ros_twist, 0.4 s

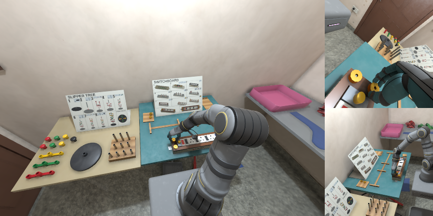R 363 9 69, -1 0 -100, 17 99 0, 17, tips 14 25 104, 20 54 105, 6 55 106. Base. Head -10 44. Camera 19 145 695, 71 -12 -69, -17 -98 0

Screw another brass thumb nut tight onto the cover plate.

twist: {linear: {x: -0.001, y: 0.001, z: 0.002}, angular: {x: 0.02, y: 0.00, z: 1.70}}
gripper: {position: 0.023}
thumb: {thumb_x: 0.001, thumb_y: -0.029, thumb_z: 0.006}
index: {index_x: 0.002, index_y: 0.014, index_z: 0.003}
middle: {middle_x: 0.000, middle_y: 0.020, middle_z: 0.004}
cmd_vel: {linear: {x: 0.000, y: 0.000}, angular: {z: 0.000}}
head: {pan: 0.00, tilt: 0.00}
